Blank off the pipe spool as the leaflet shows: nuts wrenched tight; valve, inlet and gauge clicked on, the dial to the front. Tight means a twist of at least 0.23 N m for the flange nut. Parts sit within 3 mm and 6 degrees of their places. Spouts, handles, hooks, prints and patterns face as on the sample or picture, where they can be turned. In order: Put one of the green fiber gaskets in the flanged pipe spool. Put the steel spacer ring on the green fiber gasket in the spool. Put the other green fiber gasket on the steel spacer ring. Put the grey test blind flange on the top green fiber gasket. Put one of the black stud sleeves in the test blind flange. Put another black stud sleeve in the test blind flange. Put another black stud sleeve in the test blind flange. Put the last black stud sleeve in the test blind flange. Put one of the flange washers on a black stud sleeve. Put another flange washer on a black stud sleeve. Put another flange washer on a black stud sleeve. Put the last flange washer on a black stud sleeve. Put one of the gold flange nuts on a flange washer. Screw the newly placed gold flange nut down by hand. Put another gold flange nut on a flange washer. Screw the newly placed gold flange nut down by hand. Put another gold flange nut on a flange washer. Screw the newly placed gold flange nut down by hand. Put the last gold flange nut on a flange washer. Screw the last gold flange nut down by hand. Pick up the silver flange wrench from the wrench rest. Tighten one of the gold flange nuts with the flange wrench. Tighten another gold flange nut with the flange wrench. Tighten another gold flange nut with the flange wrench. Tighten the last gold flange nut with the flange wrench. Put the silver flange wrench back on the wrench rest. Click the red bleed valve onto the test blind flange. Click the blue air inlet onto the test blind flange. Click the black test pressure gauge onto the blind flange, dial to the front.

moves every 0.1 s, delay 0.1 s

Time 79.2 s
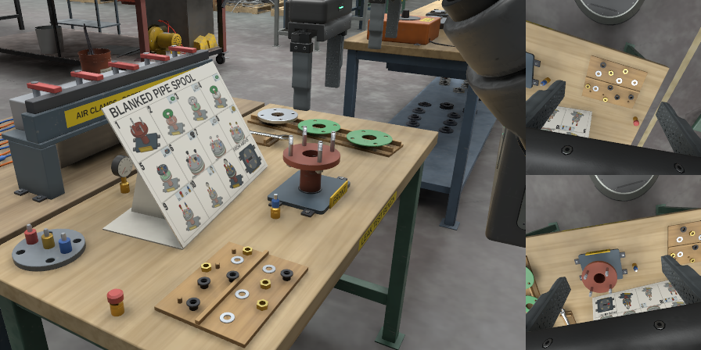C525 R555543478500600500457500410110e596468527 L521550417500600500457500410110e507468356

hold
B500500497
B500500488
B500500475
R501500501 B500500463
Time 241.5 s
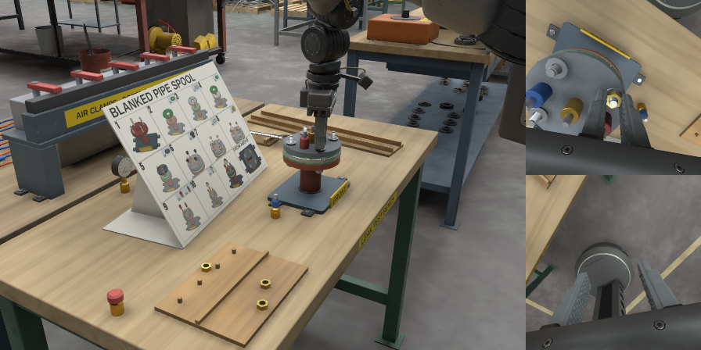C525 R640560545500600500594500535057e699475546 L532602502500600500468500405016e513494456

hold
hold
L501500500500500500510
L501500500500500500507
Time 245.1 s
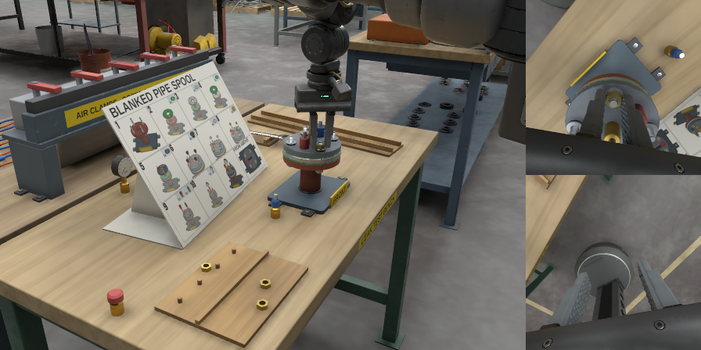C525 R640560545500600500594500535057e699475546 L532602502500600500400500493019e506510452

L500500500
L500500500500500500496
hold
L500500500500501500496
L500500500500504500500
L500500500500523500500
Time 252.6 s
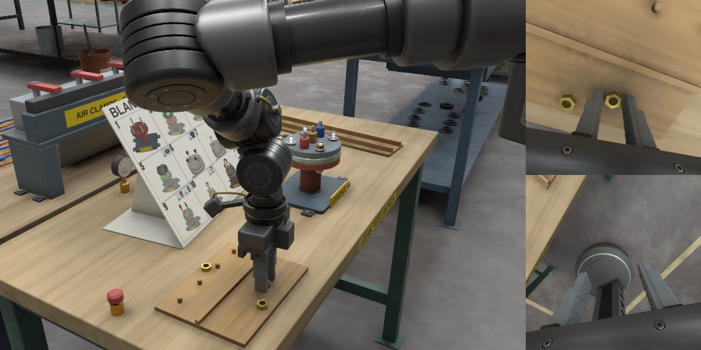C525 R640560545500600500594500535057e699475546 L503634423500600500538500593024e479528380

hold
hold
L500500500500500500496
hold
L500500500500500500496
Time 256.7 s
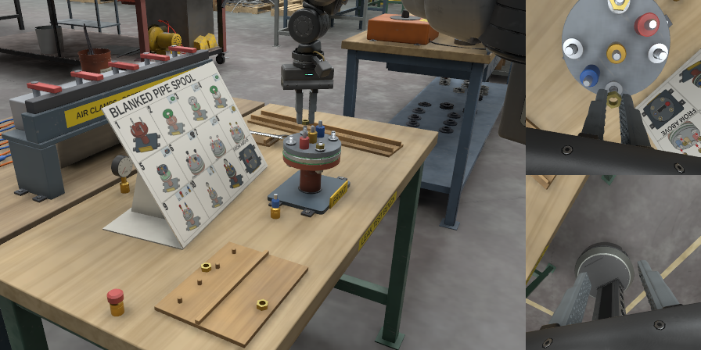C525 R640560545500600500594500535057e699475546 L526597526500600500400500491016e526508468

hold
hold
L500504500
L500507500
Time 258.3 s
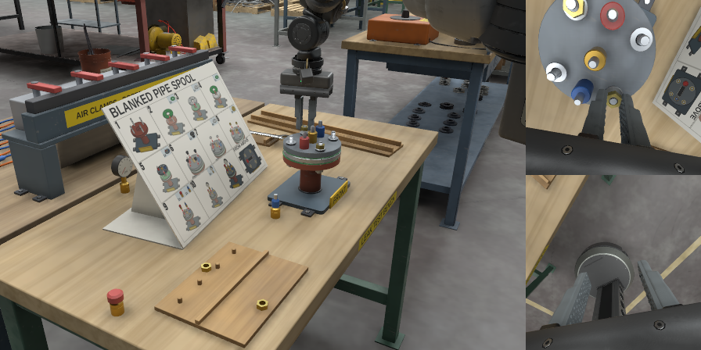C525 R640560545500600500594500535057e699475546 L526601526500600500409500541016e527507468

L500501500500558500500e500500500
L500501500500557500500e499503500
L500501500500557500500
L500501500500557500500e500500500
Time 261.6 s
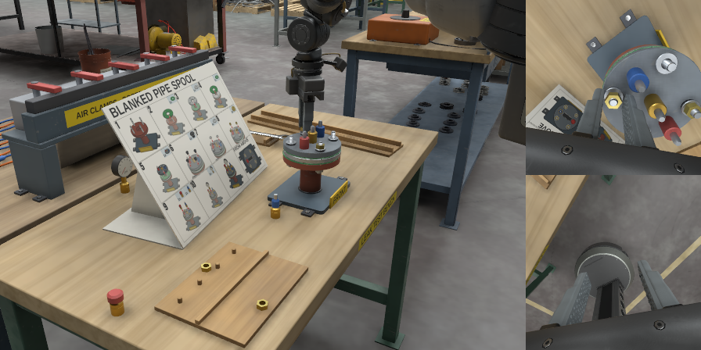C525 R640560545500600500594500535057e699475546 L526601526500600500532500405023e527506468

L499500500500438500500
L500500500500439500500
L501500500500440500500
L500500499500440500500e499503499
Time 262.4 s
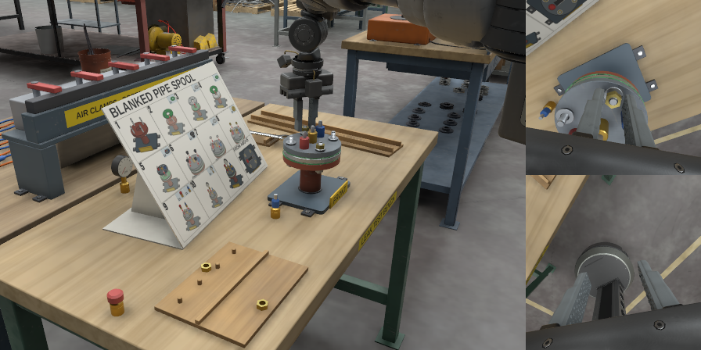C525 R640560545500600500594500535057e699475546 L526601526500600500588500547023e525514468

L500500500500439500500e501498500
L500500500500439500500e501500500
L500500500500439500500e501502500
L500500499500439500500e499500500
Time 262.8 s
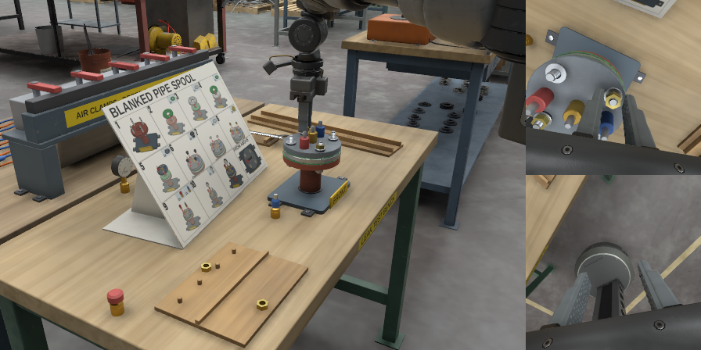C525 R640560545500600500594500535057e699475546 L526601526500600500520500598023e525513468

L500500499500438500500e499501500
L500499500500439500500e500499501
L500500500500439499500e500499500
L500499500500439500500e501500500
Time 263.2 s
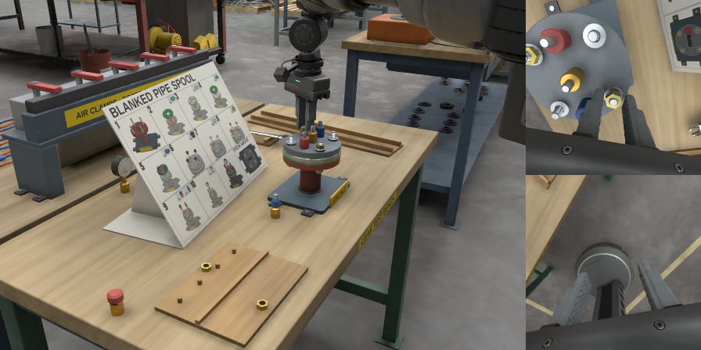C525 R640560545500600500594500535057e699475546 L526601526500600500438500579023e525514468

L500500500500438500500e501500500
L500500500500439500500e501499500
L500499500500439500500e501499500
L501500499500452499500
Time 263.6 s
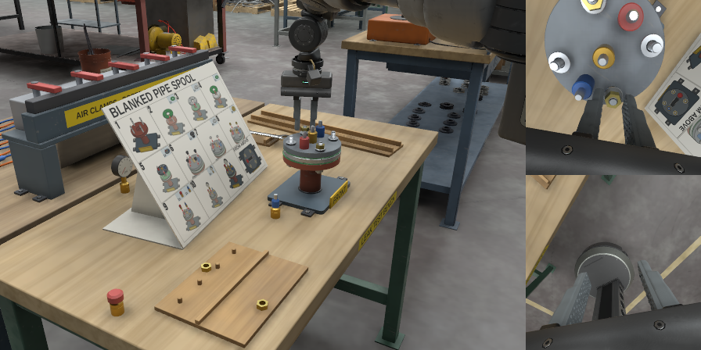C525 R640560545500600500594500535057e699475546 L526601526500600500400500503023e525513468

L500501499500475499500
L499500500500493500496
hold
L500499500500500500496
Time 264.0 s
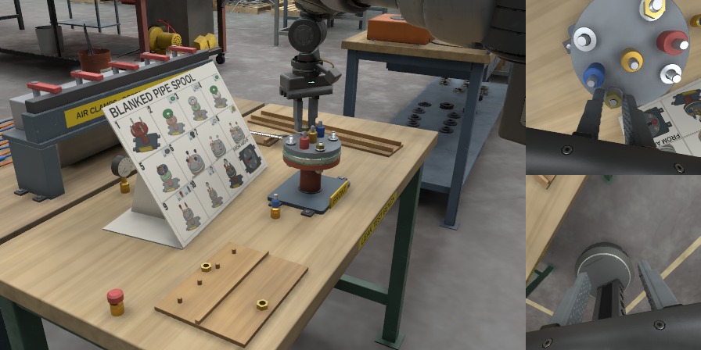C525 R640560545500600500594500535057e699475546 L526601526500600500408500460019e525514468

L500500499500500500500
L500500499500500500496
hold
L500500500500513500496
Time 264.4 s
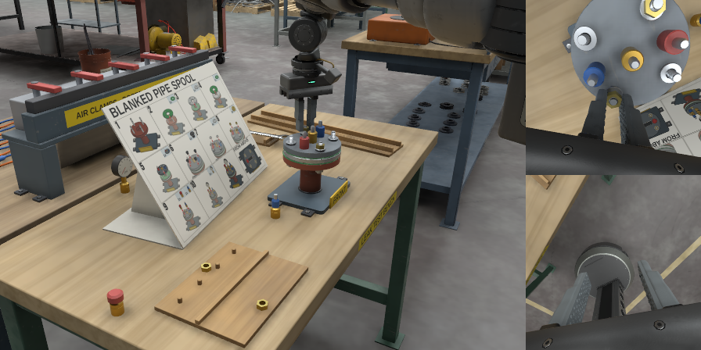C525 R640560545500600500594500535057e699475546 L526601526500600500408500460017e525514468

L500500500500537500500
L500500500500554500500
L500500500500560500500e503484501
L500500500500561500500
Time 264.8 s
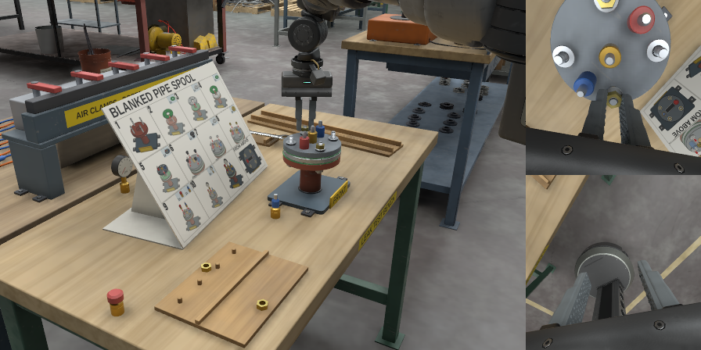C525 R640560545500600500594500535057e699475546 L526601526500600500401500514016e526512468

L500500499500561500500
L500500499500561500500e501494500
L500500499500561500500e498499499
L500500500500561500500e499502500
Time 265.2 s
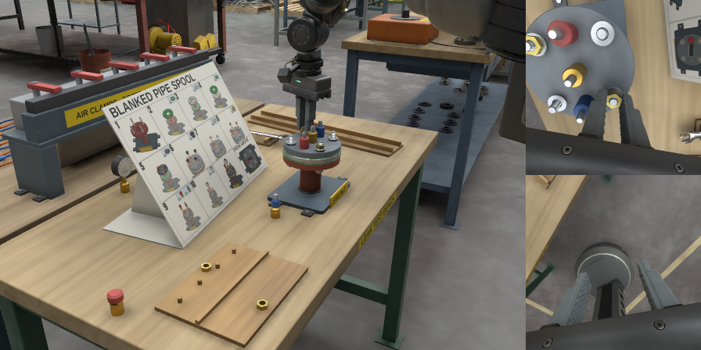C525 R640560545500600500594500535057e699475546 L526601526500600500446500584016e527507468

L500500500500562500500
L500500500500561500500e500498500
L500500500500561500500e500500500
L500500500500561500500e497502499
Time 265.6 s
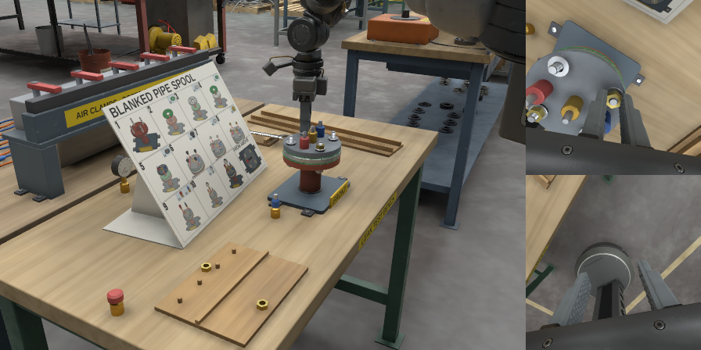C525 R640560545500600500594500535057e699475546 L526602526500600500530500595016e527507468

L500500500501561500500e498501499
L500500500500562500500e499502500
L500500500500561500500e500500500
L500500500500561499500e498499499
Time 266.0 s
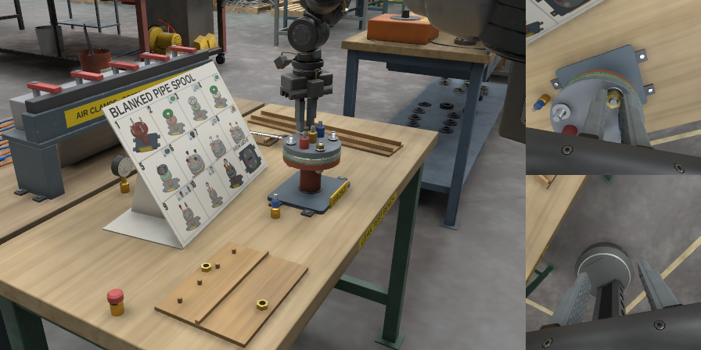C525 R640560545500600500594500535057e699475546 L526602526500600500592500538016e527507468

L500500500500561499500e500499500
L500500500500561500500e500499500
L500500500500562500500e500499500
L500500500500562500500e500501500
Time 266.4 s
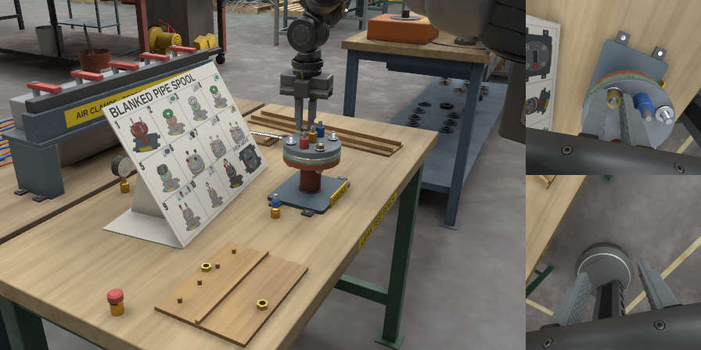C525 R640560545500600500594500535057e699475546 L526602526500600500588500453016e527507468

L501500500500561500500e500500500
L501500500500561499500e500500500
L501500500500561499500
L501500500500547500500
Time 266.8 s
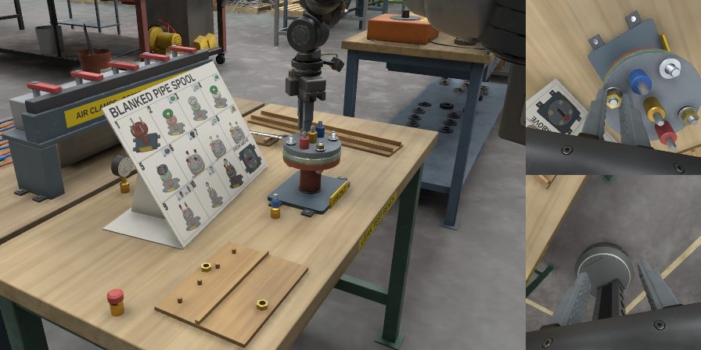C525 R640560545500600500594500535057e699475546 L526602526500600500521500402016e527507468

L501500500500525500500
hold
hold
hold
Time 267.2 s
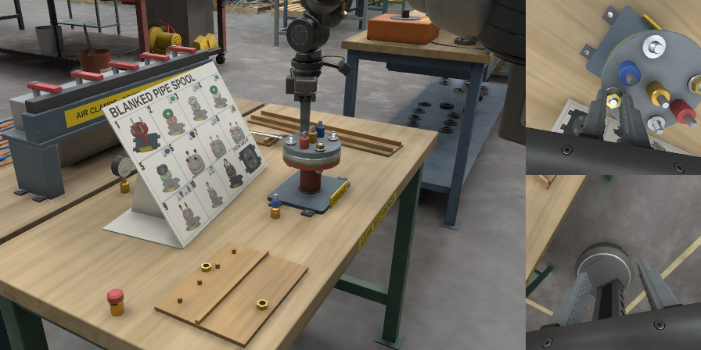C525 R640560545500600500594500535057e699475546 L526602526500600500488500401016e528505468

L501500500500500500510
L501500500500500500507
hold
hold
L499499499500486500500
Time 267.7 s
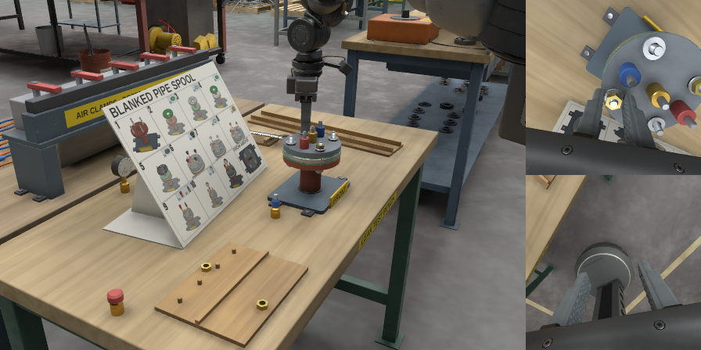C525 R640560545500600500594500535057e699475546 L526602526500600500488500401023e528505469

L499499499500463500500
L499500500500446500500
L500501500500440500500
L500500500500439500500
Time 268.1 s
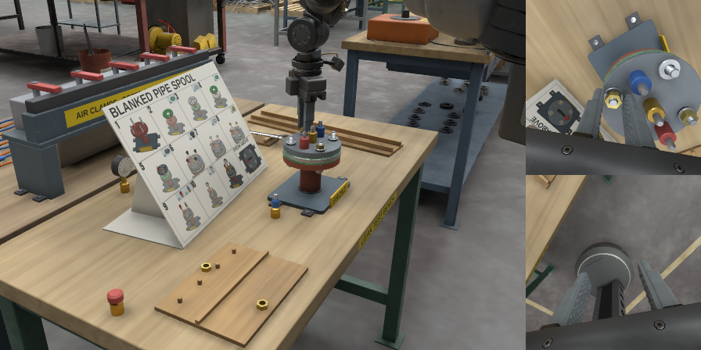C525 R640560545500600500594500535057e699475546 L526602526500600500541500409023e527507468

L500500500500439500500
L499500500500439500500
L500500499500439500500e498509499
L500500499500439500500e499502499
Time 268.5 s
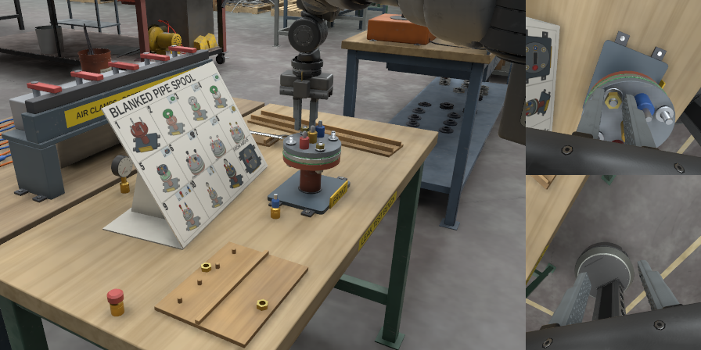C525 R640560545500600500594500535057e699475546 L526602526500600500596500473023e525513468

L501500500500439500500e501498500
L501500500500439500500e501499500
L500500500500439500500e500500500
L500500500500439500500
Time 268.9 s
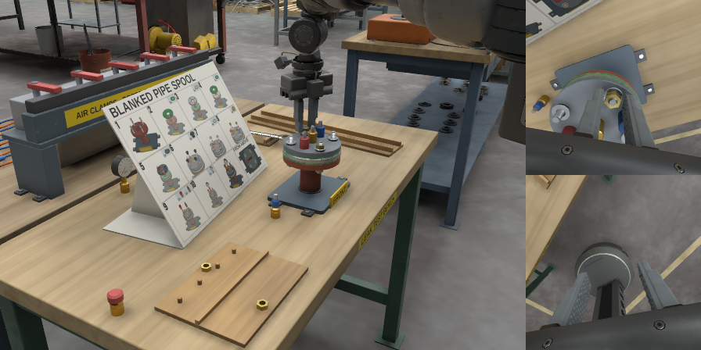C525 R640560545500600500594500535057e699475546 L526602526500600500582500557023e525513468

L500500500500439500500e500502500
L500500499500439500500e500498499
L500499500500438500500e501496500
L500499500500439500500e500499501
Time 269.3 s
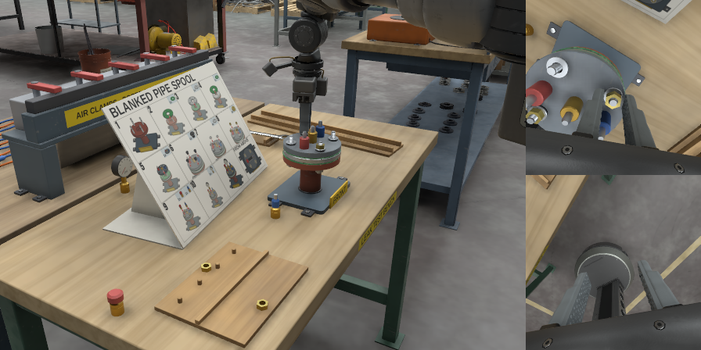C525 R640560545500600500594500535057e699475546 L526602526500600500510500600023e525514468

L500500500500439500500e500501501
L500500499500439500500e500501499
L500500500500438499500e500500499
L500499500500439499500e500499500
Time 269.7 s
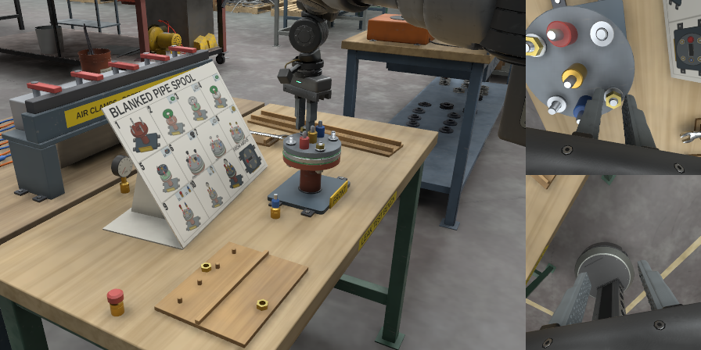C525 R640560545500600500594500535057e699476546 L526602526500600500430500572023e525514468

L500499500500439500500e501499501
L500500499499438500500e501500502
L500501499500439500500e500501499
L500500500500452500500e499499500
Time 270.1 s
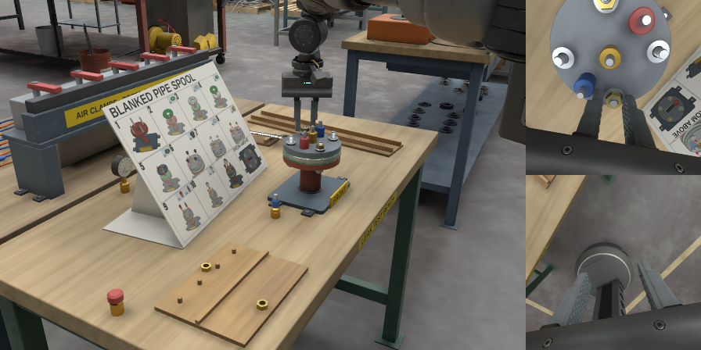C525 R640560545500600500594500535057e699475546 L526602526500600500400500492023e525514468

L500500500500475500500
L500500500500493500496
hold
hold
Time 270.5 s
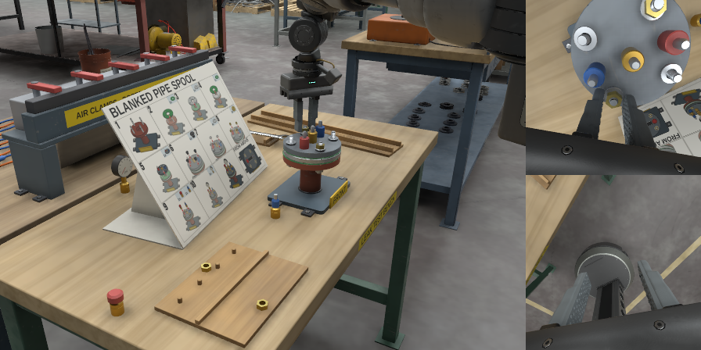C525 R640560545500600500594500535057e699476546 L526602526500600500408500460023e525513468

hold
L500500499500500500496
hold
L500500500500500500496
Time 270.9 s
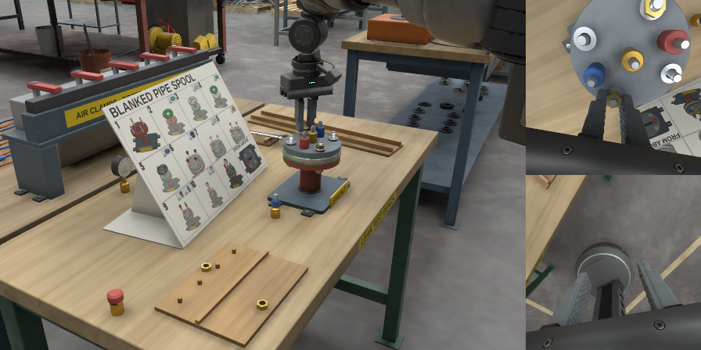C525 R640560545500600500594500535057e699475546 L526602526500600500408500460017e525513468

hold
L500500500500513500500
L500500500500536500500
L500500500500554500500
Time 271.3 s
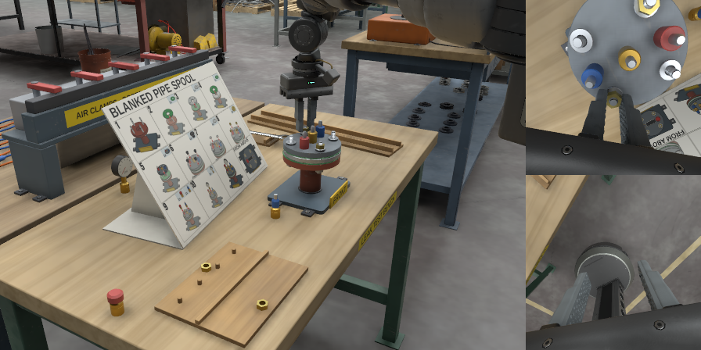C525 R640560545500600500594500535057e699475546 L526602526500600500404500472016e525513468

L500500500500561500500e504484501
L500500500500562500500
L500500499500561500500e504490501
L500500499500560500505e501497500
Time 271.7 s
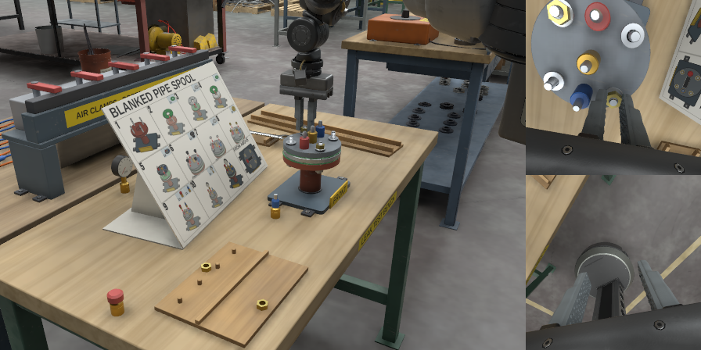C525 R640560545500600500594500535057e699475546 L526602526500600500416500555016e527508468

L500500500500561500500e500500500
L500500500500561500500e499502500
L500500500500561500500e499500500
L500500500500561500500e499501500
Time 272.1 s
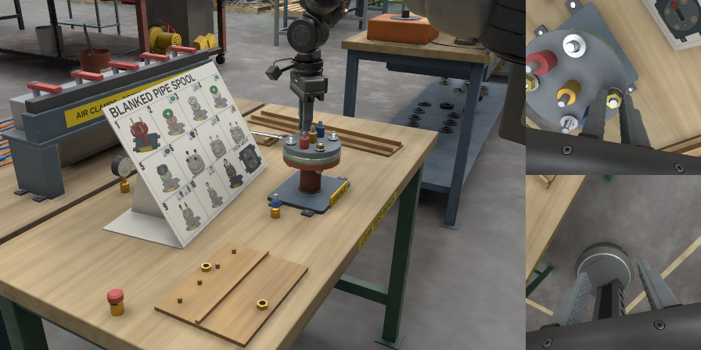C525 R640560545500600500594500535057e699475546 L526602526500600500487500599016e527507468

L500500500500561500500e500499500
L500500500500560500500e500501500
L500500500500561500500e499502500
L500500500500561500500e499502500
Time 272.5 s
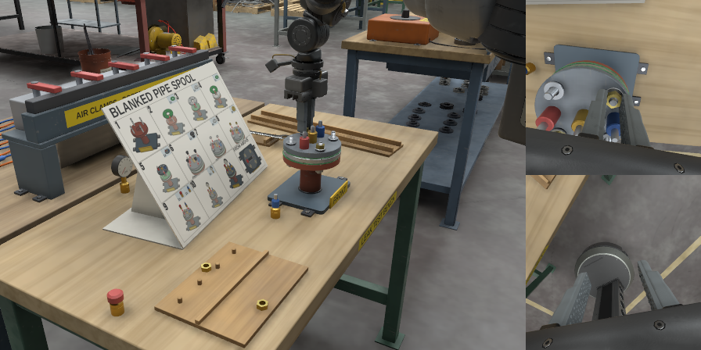C525 R640560545500600500594500535057e699475546 L526602526500600500568500574016e527507468

L500500500500561500500
L500500500500561500500e500499500
L500500500500562500500
L500500500500562499500e498501499
